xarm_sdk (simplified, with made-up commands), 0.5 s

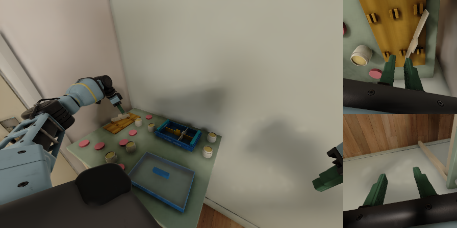R 496 -128 543, 14 4 -99, -24 97 0, 50. L 457 742 417, 26 -6 -96, 23 97 0, 18. Base. Head 41 32. Camera 180 59 803, 64 56 -53, 66 -75 0
right.set_servo_cartesian([495.9, -127.5, 542.9, 179.9, 8.2, -165.9])
right.set_gripper_position(385)
left.set_servo_cartesian([457.0, 741.6, 416.6, 179.8, 15.7, 166.7])
left.set_gripper_position(137)
base.move(0.0, 0.0, 0.0)
head.move(41.3, 32.1)

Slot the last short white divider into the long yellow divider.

right.set_servo_cartesian([496.1, -127.5, 542.4, 179.9, 8.1, -165.9])
left.set_servo_cartesian([447.9, 769.0, 415.8, 179.6, 16.7, 165.2])
base.move(0.2, 0.0, 0.0)
